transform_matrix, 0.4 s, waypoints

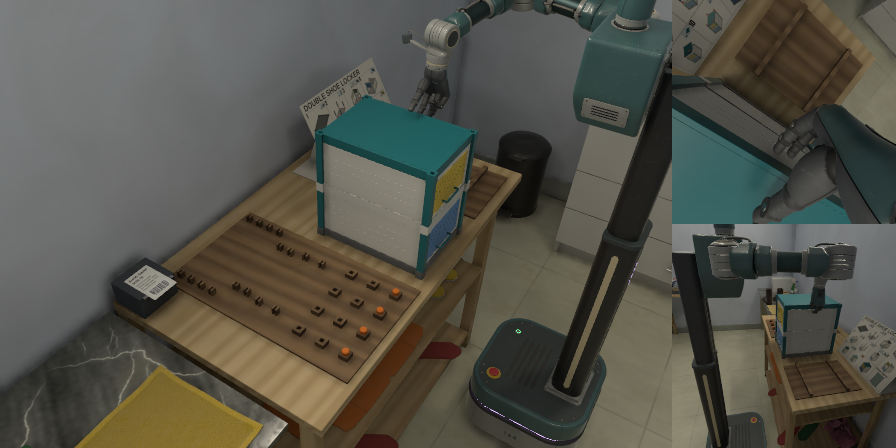R 502 112 1124, 1 71 -70, -1 -70 -71, 61, tips 16 -11 123, 22 62 126, 1 68 126, -10 37 59, -21 37 54. Base. Camera -171 1510 2010, 43 -63 -64, -83 -56 0
matrix: 1.000 -0.006 0.005 0.502 -0.008 -0.703 0.711 0.112 0.000 -0.711 -0.703 1.124; gripper: 0.061; thumb: 0.016 -0.011 0.123; index: 0.022 0.062 0.126; middle: 0.001 0.068 0.126; ring: -0.010 0.037 0.059; little: -0.021 0.037 0.054
base: 0.000 0.000 0.000

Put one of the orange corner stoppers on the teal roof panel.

matrix: 1.000 -0.006 0.005 0.503 -0.008 -0.703 0.711 0.102 -0.001 -0.711 -0.703 1.129; gripper: 0.060; thumb: 0.015 -0.012 0.123; middle: 0.004 0.064 0.126; ring: -0.010 0.038 0.059; little: -0.020 0.037 0.055
